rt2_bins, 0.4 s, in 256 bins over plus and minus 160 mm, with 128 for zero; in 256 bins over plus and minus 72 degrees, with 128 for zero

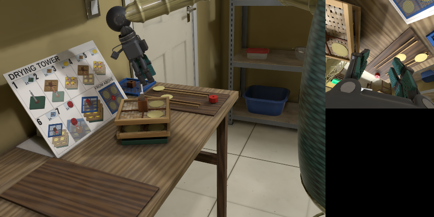R 802 -142 146, -28 -21 -94, 59 -81 1, 62. Camera 1 714 560, 59 -69 -43, -78 -63 -7

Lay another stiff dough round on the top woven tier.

0 134 85 109 128 128 156 114
